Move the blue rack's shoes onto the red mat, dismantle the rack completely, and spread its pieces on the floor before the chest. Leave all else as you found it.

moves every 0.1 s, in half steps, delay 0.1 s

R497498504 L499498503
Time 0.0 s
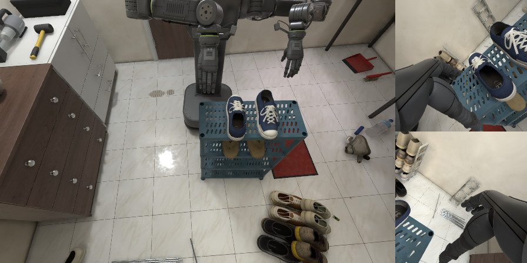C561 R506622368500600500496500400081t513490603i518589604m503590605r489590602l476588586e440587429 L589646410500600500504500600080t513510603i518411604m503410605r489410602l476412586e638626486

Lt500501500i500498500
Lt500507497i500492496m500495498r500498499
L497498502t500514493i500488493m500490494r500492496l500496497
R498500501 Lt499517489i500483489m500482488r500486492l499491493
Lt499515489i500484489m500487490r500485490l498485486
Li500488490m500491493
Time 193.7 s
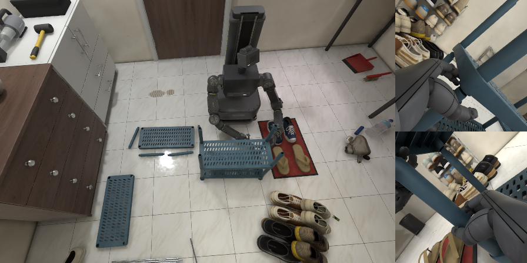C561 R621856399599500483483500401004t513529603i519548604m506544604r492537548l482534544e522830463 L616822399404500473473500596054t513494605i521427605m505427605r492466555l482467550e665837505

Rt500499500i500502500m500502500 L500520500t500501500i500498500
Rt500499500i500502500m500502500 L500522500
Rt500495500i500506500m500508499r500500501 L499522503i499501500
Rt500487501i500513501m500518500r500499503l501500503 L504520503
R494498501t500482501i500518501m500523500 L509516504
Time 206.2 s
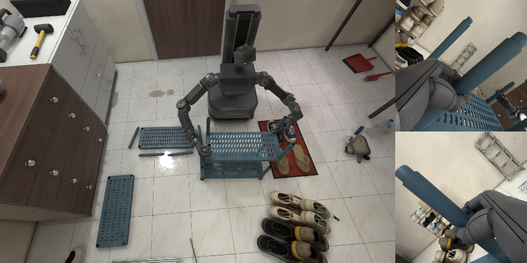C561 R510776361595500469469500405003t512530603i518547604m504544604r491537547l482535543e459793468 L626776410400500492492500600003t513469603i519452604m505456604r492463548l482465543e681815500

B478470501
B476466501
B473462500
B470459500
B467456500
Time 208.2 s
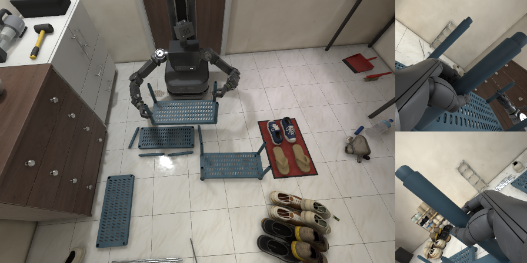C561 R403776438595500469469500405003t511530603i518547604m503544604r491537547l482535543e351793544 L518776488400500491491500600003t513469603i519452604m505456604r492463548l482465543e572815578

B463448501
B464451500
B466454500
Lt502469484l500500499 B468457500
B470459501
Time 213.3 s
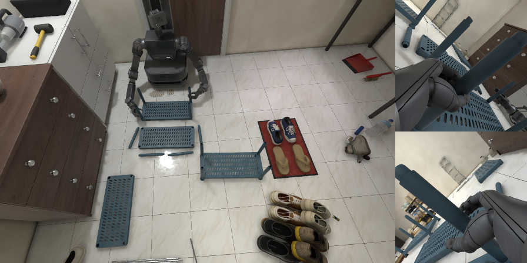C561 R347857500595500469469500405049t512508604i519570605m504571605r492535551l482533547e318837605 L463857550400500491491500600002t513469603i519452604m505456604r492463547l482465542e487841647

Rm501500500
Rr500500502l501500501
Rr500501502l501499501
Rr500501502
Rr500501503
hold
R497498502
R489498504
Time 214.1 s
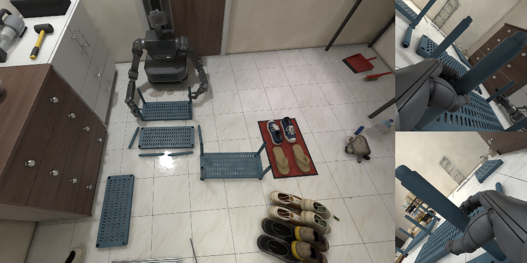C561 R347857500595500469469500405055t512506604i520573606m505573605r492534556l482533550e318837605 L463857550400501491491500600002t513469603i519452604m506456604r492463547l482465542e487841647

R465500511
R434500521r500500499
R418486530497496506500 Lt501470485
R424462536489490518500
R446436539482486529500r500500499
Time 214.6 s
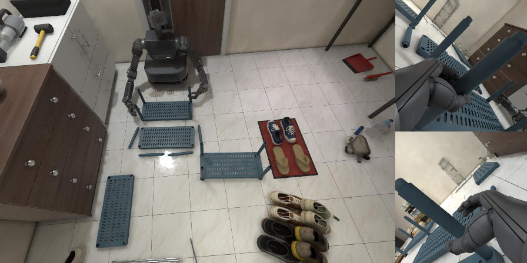C561 R338857503595501470470500405055t512506604i520573606m505573605r492534557l482533550e314836608 L463857550400501491491500600002t513469603i519452604m506456604r492463547l482465542e487841647

R473416542478482535500e426466539
R498404542478478538500
R522400543478476538500
R539402545479476537500
R555408545479474537500
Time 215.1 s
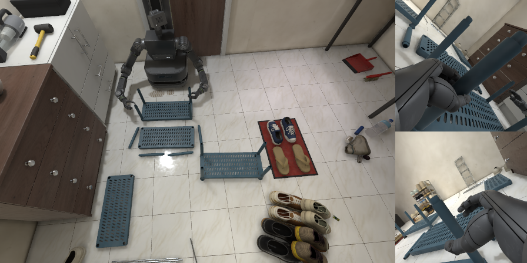C561 R332843511596519479483482403055t512506604i520573606m505573605r492534556l482533550e299828615 L463857550400501491491500600002t513469603i519452604m506456604r492463547l482465542e487841647

R567416545479474537500
R577424544479474537500
R588434542479474537500e462448489
R599444541479474537500e469450478
R607456539478472535500e479456466
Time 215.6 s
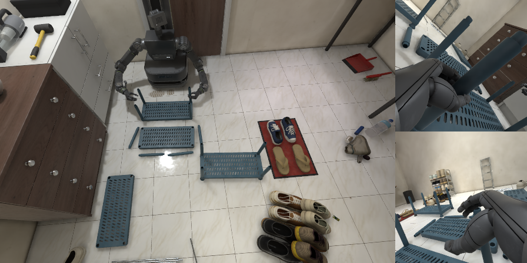C561 R345825520590543492507466406055t512506604i520573606m505573605r492534556l482533550e289818618 L463857550400501491491500600002t513469603i519452604m506456604r492463547l482465542e487841647

R614466539478472535500e492464457
R620476538478472535500e505476447
R626488537479474537500e519490439
R632500536481474536500e537506431
R636514534480474534500e553520427
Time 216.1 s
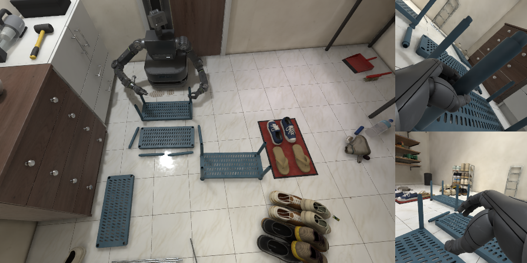C561 R371819530574567501538458417055t512506604i520573606m505573605r492534556l482533550e287811608 L463857550400501491491500600002t513469603i519452604m506456604r492463547l482465542e487841647

R637526531480474534500
R636536529479474532500
R634546526479474532500
R631558525481476531500
R626568524482478529500
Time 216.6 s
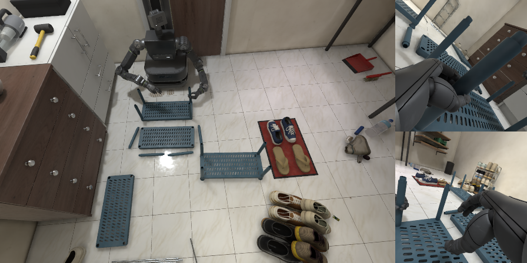C561 R396824536557582503560460431055t512506604i520573606m505573605r492534556l482533550e301817593 L463857550400501491491500600002t513469603i519452604m506456604r492463547l482465542e487841647

R619578520483478528500
R612588520482478526500
R604598517482478526500
R593608514484478525500
R581616514483480523500
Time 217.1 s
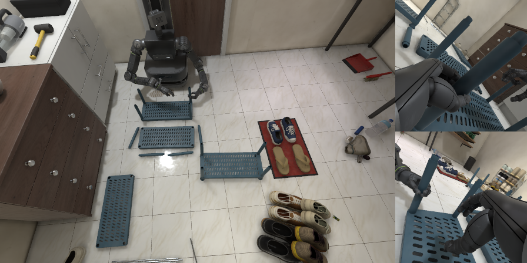C561 R422843541537593499580467449055t512506604i520573606m505573605r492534556l482533550e322824585 L463857550400501491491500600002t513469603i519452604m506456604r492463547l482465542e487841647

R568624510485480522500
R551630508484480520500
R532622505488484516500
R518600504492490511500
R508570502 L502492499
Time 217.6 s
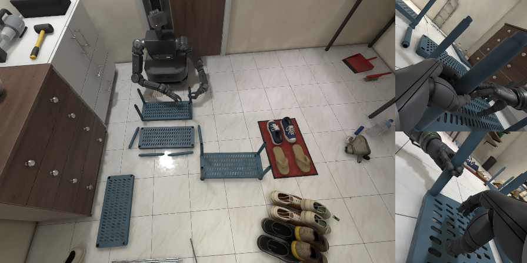C561 R435869543523597494591476465055t512506604i520573606m505573605r492534556l482533550e336829584 L463857550400501491491500600002t513469603i519452604m506456604r492463547l482465542e487841647

R503540501 L502476499
R502518499498500501500 L503458498
R500512500 L502440499
R500502500499500498500 L500426500496500497500
R498488501 L501404497493496492500
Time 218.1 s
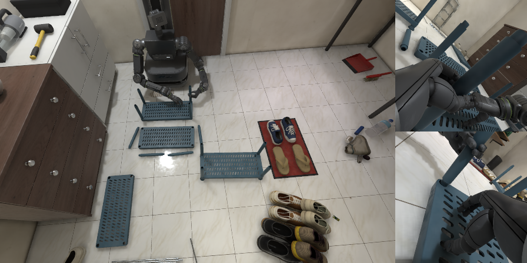C561 R436877543520598493592479467055t513505604i520573606m505573605r492534556l482533550e340830584 L463851550400501491491500600001t511469603i519454604m506457604r492463547l482465542e489840649

R500480500500502496500 L501406497492496491500
R500480500 L500434500
L498470501498498497500
hold
R500498500
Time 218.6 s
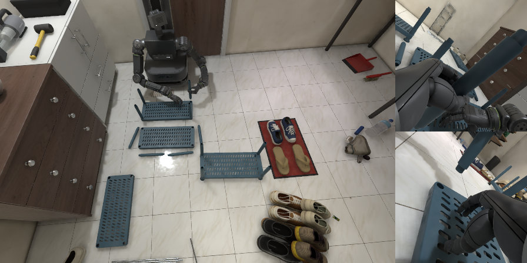C561 R436875543521597493591478466055t513506604i520573606m505573605r492534556l482533550e339830585 L464837550401505489489504599001t511469603i519454604m506457604r492463548l482465542e494836652

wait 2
Lt504471486i497517492m498514491
R500494500504502495500 L502472499495498496500t504474488i498515493m498513492
R497486499513506486500 L504428495491496489500t504475489i498514493m499512492
R494478501518510479500 L509386491487494480500t503477490i498514494m498512493e558458497
R491476500521514472500 L510364485485492474500t503478491i500515493m499510494
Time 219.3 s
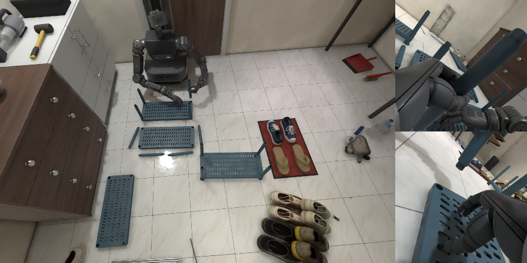C561 R436874543524597496590476464055t513506604i520573606m505573605r492534556l482533550e338830585 L464832550401507487487506599001t511469603i517454603m505457604r492463547l482465542e495835652

R489474504523514471500 L512356480483492470500t503479491i497509497m500509495
R487476505523514471500 L515356473481492470500t504480492i500514494
R483476507524514473500 L519362464479494466500i501515493
R482476508524516473500 L524368457478494462500i498510496m497511493
R479476512524516473500 L528382448478496457500i496503499m497512492
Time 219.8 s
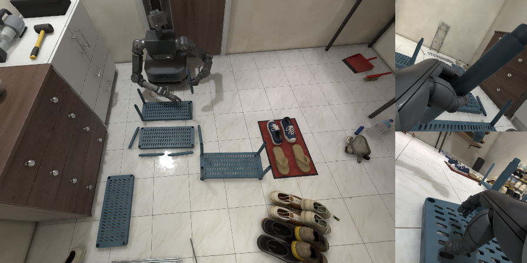C561 R434869544543590508580466451055t512506604i520573606m505573605r492534556l482533550e332831588 L467804544406527480485521597000t511469603i523457603m507457604r492464547l482465542e512821646

R477476513527516474500 L532396443480496456500i497507498e560402432
R475478516527514474500 L536414438482498455500t505481493i498509496m498510494e551398435
R470478517527514474500 L539432435482498455500i498512495m499508495
R468480520525516475500 L540450432483500454500
R463480523525516475500 L541466431485500453500i497510496m500507496
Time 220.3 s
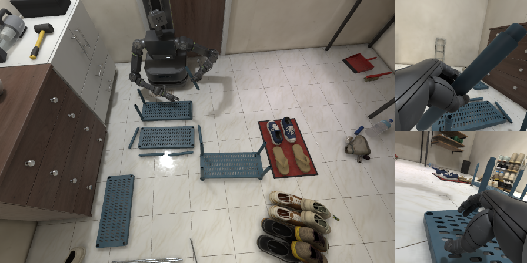C561 R430863547561577518567462436055t512506604i520573606m505573605r492534556l482533550e325833594 L474784532419552473494538592000t512469603i521454604m504458603r492464547l482465542e525801631

R461480524526516476500 L541482431487500452500
R456480527527516475500 L541496431489502451500
R452480529527516475500 L540508432490504450500
R449480531527516475500e446496546 L538520433493504451500
R443482534527516475500 L535530435495506450500
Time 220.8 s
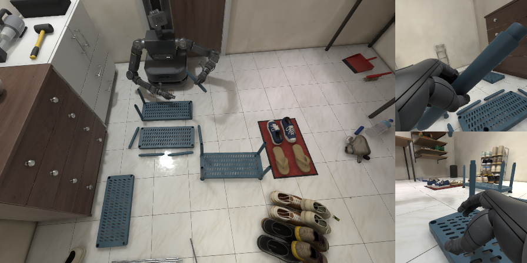C561 R422859552574563522553465423055t512506604i520573606m505573605r492534556l482533550e316835604 L483781518438572469508545589000t512468603i520454604m505458604r492464547l482465542e525793616

R438482537528516477500 L531542437497506449500
R432484538527516478500 L529550440499508450500
R426484539527516478500 L527560446501508449500
R418484542527516478500 L524568450502508451500i498511495m499508496
R410486544527516478500 L523576455504510450500
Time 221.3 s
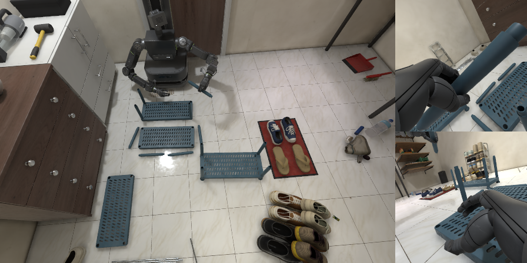C561 R408855560587543523536476410055t512506604i520573606m505573605r492534556l482533550e304832616 L493790504468590469530540587000t512468603i520454604m505458604r492464547l482465542e519793603

R404488545528516480500 L519582460505512451500
R398490543526516481500 L515590466507512450500i497510496m500506496
R394492541524516482500 L510596474509514451500
R392494536522514483500 L508600482511514450500
R391496531521514484500 L503604489512516452500
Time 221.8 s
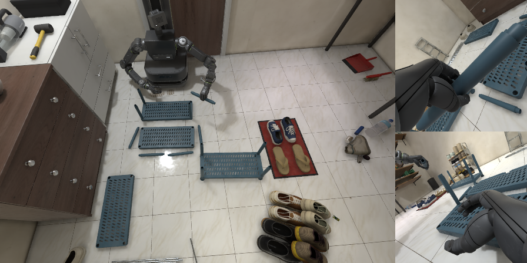C561 R388852569595527518521491403055t512506604i520573606m505573605r492534556l482533550e295828639 L498807496499597474548523585000t512468603i520454603m504457604r492464547l482465542e514794595

R388500526517514486500e486464581 L500608500514518455500
R387502520514514488500e488466569 L494612510515520457500i498512495m501506497
R388504512512514489500e493468557 L489614522516522459500
R387506504510514490500e499478547 L485618534518526462500
R388508492509516491500e513494539 L478618547520528466500i496510496m499509495
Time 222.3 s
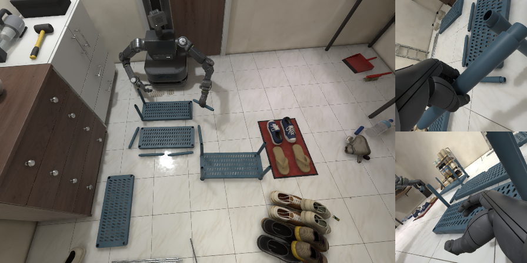C561 R364851573598515511511502401055t512506604i520573606m505573605r492534556l482533550e291820656 L499831496528594482562497578000t512468603i521455603m505457604r492464547l482465542e511799593

R390510479505516493500e519510526 L471620560523532471500
R395512467503518494500e528526514 L466614570523534476500
R403516454501522493500 L462610576523536485500i497512495m500507496
R416518440496528493500 L459604583524538493500
R436518431493532492500 L460596584524538502500
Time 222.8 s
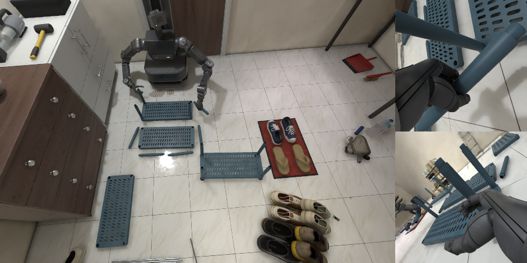C561 R341853568600510499498506400055t512506604i520573606m505573605r492534556l482533550e295822660 L494856508544589487575471559000t513468603i520454604m505458604r492464547l482465542e510805597

R461516430492534493500 L464588582525538511500m499508495
R484514438492536493500 L468576573522536520500
R504510454492538491500 L474566560524534526500
R526506465492532491500 L482558545523530533500
R546502472 L489552529524526535500
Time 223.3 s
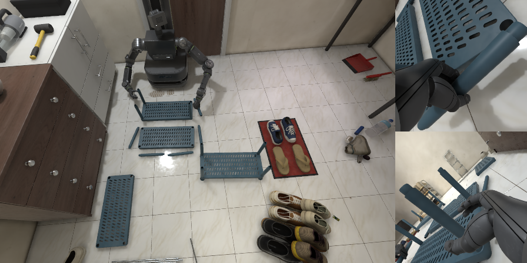C561 R333856555597504477477502403055t512506604i520573606m505573605r492534556l482533550e304831657 L487873524536593491589469534000t513468603i520454604m506458604r492464547l482465542e511810603

R561502473496510497500 L494548517520520532500
R566500474e522518486 L496546509514514524500
R557498479500502500500 L497540504508508514500
R534498488
hold
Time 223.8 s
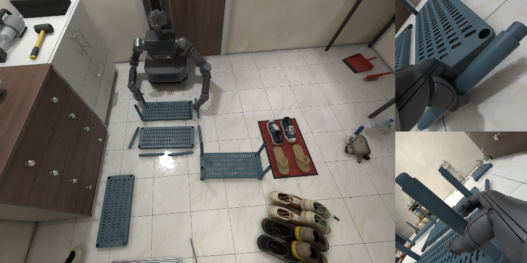C561 R344856548594500466466500406055t512506604i520573606m505573605r492534556l482533550e312837655 L484886529513599501598487514000t513468603i520454604m506458604r492464547l482465542e504815599

hold
hold
hold
R501500497t500506500i500497500m500495500 Lt502491497i498506498m499504498
R500500496 Lt499500500i500501500m500501500
R500500496i500497500m500495500 Lt500501500i500499500m500499500
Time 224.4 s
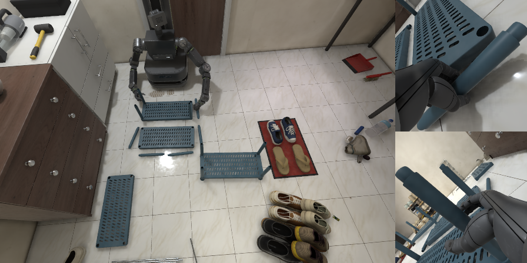C561 R346856547594500466466500406053t512506604i520573606m505572605r492534556l482533550e312837655 L484887529513599502598487514000t513468603i520454604m506458604r492464547l482465542e503816598

Rt500505500i500496500m500495500 L500496500t500501500i500499500m500498500
R499500498t500504500i500496500m500495500 Lt500501499i500498499m500498499
Rt500504500i500496500m500495500 Lt500502500i500498500m500498500
Rt500504500i500495500m500495500 Lt500509500i501490500m501486500r500502502l500501502
Rt500504500i500495500m500495500 L500494500t500515501i500484501m500479500r500501503l500502504
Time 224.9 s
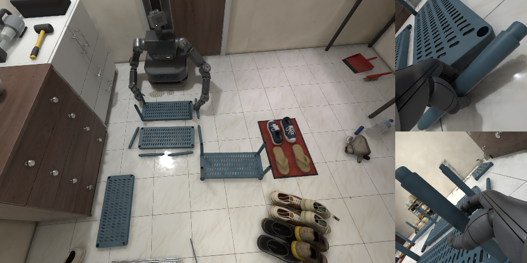C561 R346856546594500466466500406038t513515604i520566606m505563605r492534556l482533550e312838654 L484887529513599502598487514007t512472603i520451604m506454604r492464547l482465542e503816598

Ri500494500m500495500 L500482500t500514501m499482501r500502506l500501503
Rt500504500i500494500m500495500 L498464501t500508501i499492501m499491501l501501505
Ri500494500m500495500 L488438500501494506500t500502500m499497501r500500503
Rt500504500i500494500m500495500 L470418501501486511500r500500502e532472516
Rt500504500i500493500m500495500 L436420501502482515500r500500502
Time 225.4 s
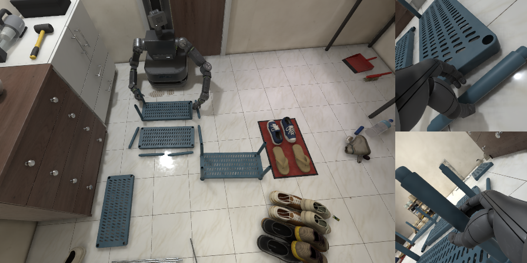C561 R346856546594500466466500406024t513520604i520558606m505556605r492534556l482533550e312838654 L483880529511599502598488516038t512486604i520436605m506435605r492466553l482467548e506814599

Rt500504500i500493500m500495500 L403434504503480517500l500500501
Rt500504500i500493500m500495500 L379454506502482515500l500500501
Rt500504500i500493499m500495500 L368468505502486512500
Rt500504500i500499499m500495500 L363478506501488511500
Rt500499500m500495500 L362484507500490509500
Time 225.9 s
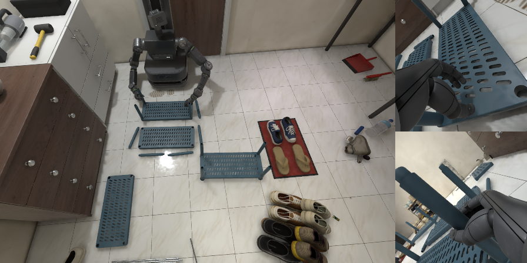C561 R346856546594500466466500406012t513524605i520550606m505549605r492534556l482533550e312837654 L460868530502600504596497528037t512486604i520436605m506435605r492466555l482467550e508813601

Rm500494500 L362490507500492509500
Rt500509498i499494499m500496498 L360494508499494507500
Rt502524492i498487496m499490494r500500498l500500499 L361496509498496505500e446526466
Rt504535483i497482492m498485489l500500498 L361500509498496505500
Rt505535481i497482491m498484489r500500498l501500498 L361504509
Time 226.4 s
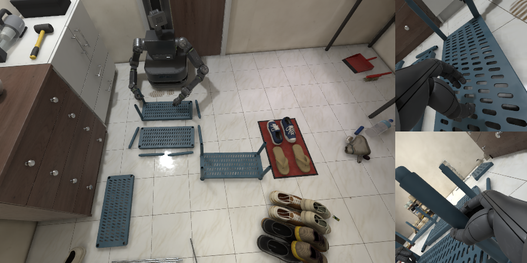C561 R346856546594500466466500406007t513527604i520548605m506545605r492534554l482533549e312838654 L431867532497600505594501533037t512486604i520436605m506435605r492466555l482467550e498819596

Rt504534482i496482492r500500498l501500498 L361506509
Rr500500498l501501498 L362510511498500501500
Rr500500498l500500498 L360514512497502499500
Rm499486491l500500498 L361518514496504497500
Rr500500498l500500498 L363520513495506496500
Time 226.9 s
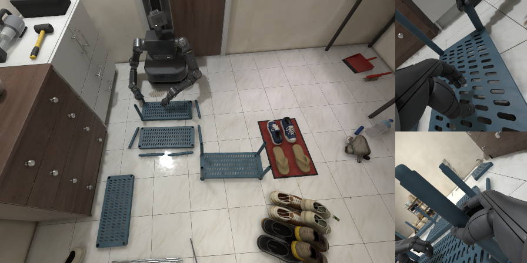C561 R346857546594500466466500406004t513529603i522547605m505543604r492535551l483533546e312838654 L404869533496600504594502533037t512486604i520436605m506435605r492466555l482467550e482825588

L370528513493512492500
L383536513494518490500
Ri494482491m500487492r500501498l500501499 L420542508494516490500
R500494500498498501500 L459544505496510493500
R500480500 L487534501
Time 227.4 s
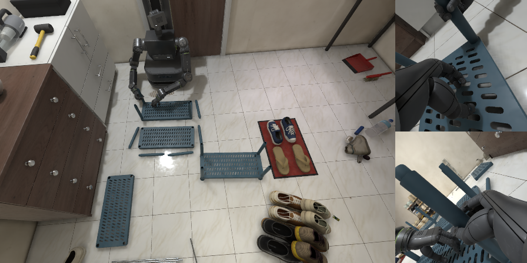C561 R346856546594500466466500406003t513529603i521547605m504543604r492536549l482534544e312838654 L377877536503600501597497524037t512486604i520436605m506435605r492466555l482467550e459826583

R500464500 L498520501
R503448501 L503514501
R501448502499500503500 L504510503i500497501
R502458499498500513500 L505494502502498499500m500497501
R503470496497498523500 L505478502504498500500i500496501
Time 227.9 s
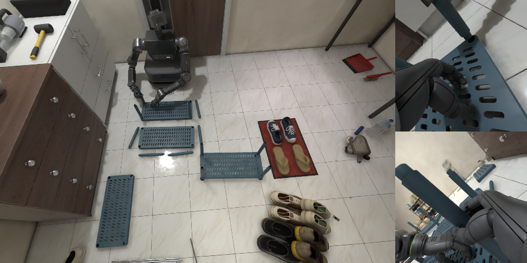C561 R346849546594501466466499406002t512530603i519547604m504543604r492537548l482534543e308835655 L376879536502600501597498523035t512486604i520438605m505437605r492466555l482467550e456827583

R503482496496498521500i496481491r500499499l500501499 L504476500i501496501
Li500499500
Li500501500m500501500
hold
hold
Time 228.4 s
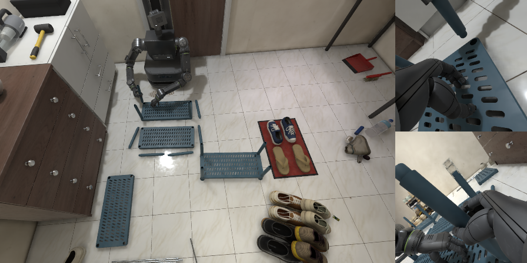C561 R346846546594510467467494406002t512530603i521546604m504543604r492537547l482535543e302831654 L377876536503600503597497524038t512486604i520435606m505435605r492466555l482467550e458826582

R504500491498498517500t506530485m500489494 L512482500509490509500t500503501i500498500m500497500
R511504482495494532500t505528486i495483491m500490494 L523466501519480517500t500509501i500492500m500492500
R515510473494490542500t505526488i495483492m500491495 L539458501525474525500t500508500m500492500
R516516468495488544500t505525489i495484493 L552460503526472527500
R514522464496484546500t505524489m500492495e439450420 L565464502526470527500
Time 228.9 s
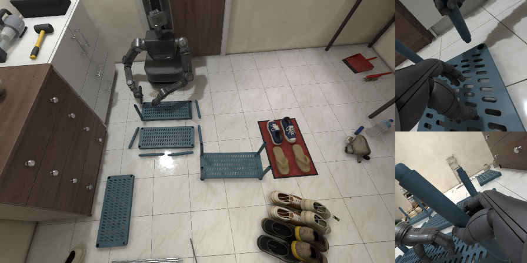C561 R348847543592523469471488405002t512530603i521546604m505543604r492537547l482535543e298829650 L379871536494599511595502533050t512492605i520429606m505429605r492466555l482467550e462827584

R514526460496482546500t504524490e441446411 L574468502525470527500
R511528459496480546500i493485493m499492496 L584472499523470528500
R509530458497478543500 L590474498524470530500
R507530459497476543500t506525489m499493496 L597476496523468528500e578504550
R503532460498474542500t507524490m500492495 L601480496521468529500e578500553
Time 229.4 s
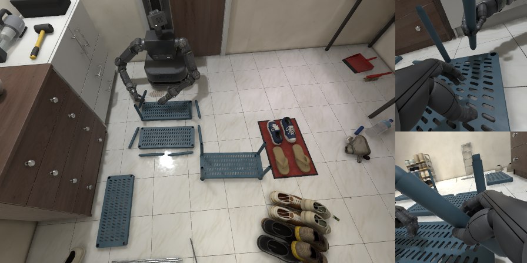C561 R351855534583553481493478403003t511529603i521545604m504543605r492536547l482535542e287819632 L396864537468591525582514556054t512494604i520427606m505427605r492466555l482467550e477830592

R499530462498472542500i496485493 L604482494521468529500
R496530463497472540500m499493496 L608484492521468529500
R493528467498470538500 L613486489519466530500
R491526468498468538500t504523490i501486494m500496498 L615488488518466529500
R489524472499466535500t501521491 L617490485518466529500
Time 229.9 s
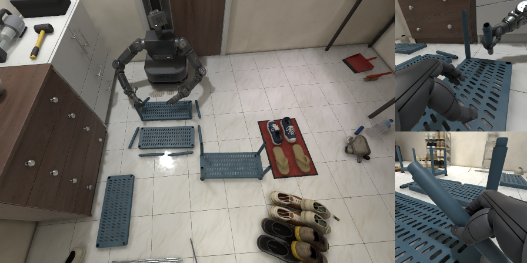C561 R351863527567575496520478405000t515531603i514547604m504540603r492536547l482535542e287815616 L418860535443578527562519576054t512494604i520427606m505427605r492466555l482467550e492830603

R484522475498466533500 L618492482517466530500
R479520479498464533500i497484493 L617492480517466530500
R477518483497462531500 L616494478517466530500
R474516487496462530500 L616496474517466530500
R472514491495462528500 L615496472515466531500
